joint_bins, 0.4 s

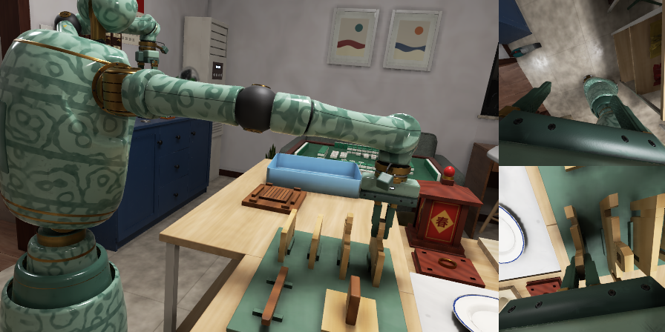R joints 104 67 -106 33 -108 100 -99, 468 -703 90, 0 0 -100, -56 83 0, 11. L joints 2 125 30 111 164 -111 70, 410 347 330, 0 0 -100, 0 -100 0, 110. Torso joints 235. Base. Camera -219 -1045 392, 64 73 -25, 76 -64 9

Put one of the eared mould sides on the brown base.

143 130 124 132 118 140 125 1 128 128 128 128 128 128 128 255 128 128 128 128
